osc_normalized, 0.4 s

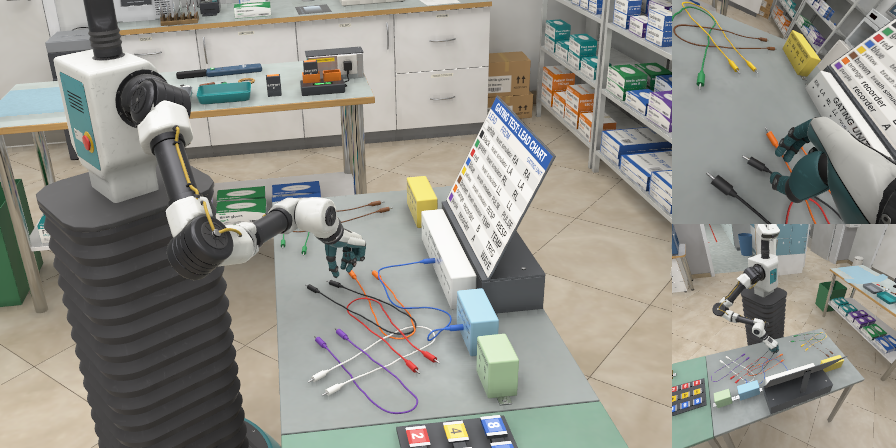R 330 -336 57, -2 8 -100, 98 22 0, 21, tips 15 29 124, 23 65 125, 6 65 125, -10 41 66, -21 39 60. Base. Camera -627 -1635 969, 53 72 -44, 79 -61 -6

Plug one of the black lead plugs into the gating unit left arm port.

[-0.025, 0.116, -0.169, 0.001, 0.000, 0.014, 0.56, 0.000, 0.000, 0.000, 0.000, 0.000, 0.000, 0.000, 0.000, 0.000, 0.000, 0.000, 0.000, 0.000, 0.000, 0.000, 0.000, 0.000, 0.000]
